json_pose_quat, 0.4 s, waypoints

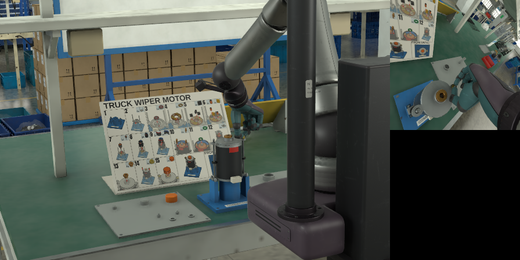R 560 -30 179, 1 -2 -100, 58 -82 2, 0, tips 18 36 106, 18 57 108, 7 44 68, -10 41 61, -22 40 55. Base. Camera -1074 770 662, 90 -36 -24, -38 -93 -3
{"arm": {"position": [0.560, -0.030, 0.179], "rotation": [0.010, 0.953, 0.304, 0.003], "gripper": 0.000, "thumb": [0.018, 0.036, 0.106], "index": [0.018, 0.057, 0.108], "middle": [0.007, 0.044, 0.068], "ring": [-0.010, 0.041, 0.061], "little": [-0.022, 0.040, 0.055]}, "base": [0.000, 0.000, 0.000]}

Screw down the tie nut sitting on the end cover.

{"arm": {"position": [0.560, -0.030, 0.181], "rotation": [0.009, 0.822, 0.570, 0.003], "gripper": 0.006, "thumb": [0.018, 0.032, 0.106], "index": [0.018, 0.061, 0.108], "ring": [-0.010, 0.041, 0.062], "little": [-0.021, 0.040, 0.055]}}
